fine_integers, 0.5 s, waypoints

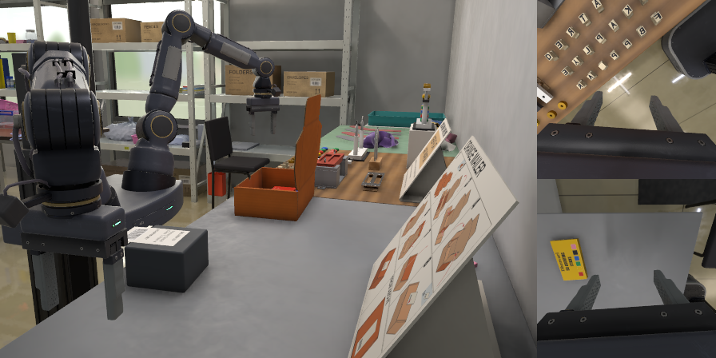R 465 -638 914, 0 0 -100, -100 -7 0, 80. L 311 503 972, 0 0 -100, -71 -71 0, 70. Base. Camera 838 -1050 1195, -30 92 -24, 95 31 1
46452,-63789,91424,-23008,21386,-29,7993,31126,50319,97249,-28987,11992,11,7013,0,0,0

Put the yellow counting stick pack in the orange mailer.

46245,-63705,91537,-22996,21374,-50,7993,30894,50320,97320,-28979,11989,-23,7013,2541,0,1
